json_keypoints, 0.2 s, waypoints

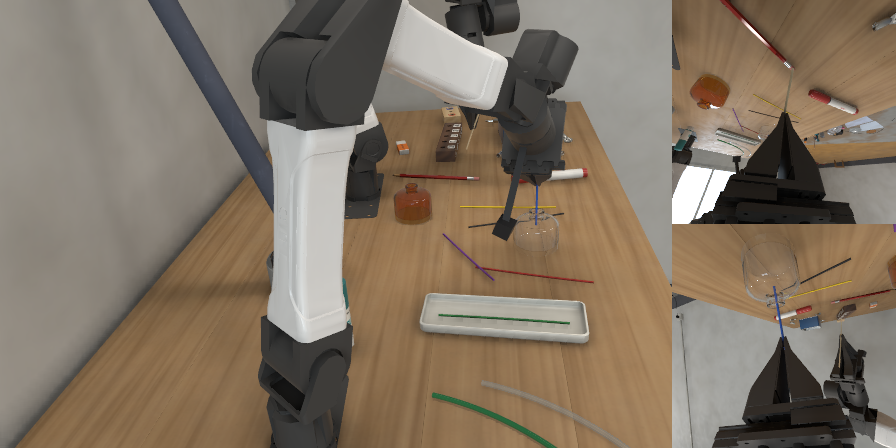R 347 84 909, 25 77 -58, -95 30 -1, 2. L 271 340 915, 14 -39 -91, 94 34 0, 2. Camera 213 -719 1276, -18 87 -46, 98 14 -13
{"right": {"points": [317.6, -8.6, 978.6, 357.9, 80.9, 908.8, 337.0, 87.5, 908.5]}, "left": {"points": [254.4, 387.4, 1024.5, 281.5, 343.9, 915.4, 261.1, 336.5, 915.5]}}

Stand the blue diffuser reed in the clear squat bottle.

{"right": {"points": [318.1, -8.0, 961.1, 357.2, 81.5, 890.7, 338.1, 87.5, 890.6]}, "left": {"points": [254.3, 387.2, 1024.3, 280.5, 343.4, 915.3, 261.7, 336.6, 915.3]}}
